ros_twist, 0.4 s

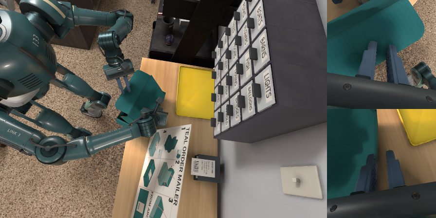R 610 57 151, 5 65 -76, 99 8 13, 16. L 450 61 233, 38 -40 -83, -74 -67 -1, 16. Base. Camera 650 -228 917, -2 36 -93, 94 33 10

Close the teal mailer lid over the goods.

right_twist: {linear: {x: -0.012, y: 0.055, z: -0.037}, angular: {x: 0.05, y: -0.05, z: 0.48}}
right_gripper: {position: 0.016}
left_twist: {linear: {x: 0.000, y: 0.000, z: 0.000}, angular: {x: 0.00, y: 0.00, z: 0.00}}
left_gripper: {position: 0.016}
cmd_vel: {linear: {x: 0.000, y: 0.000}, angular: {z: 0.000}}
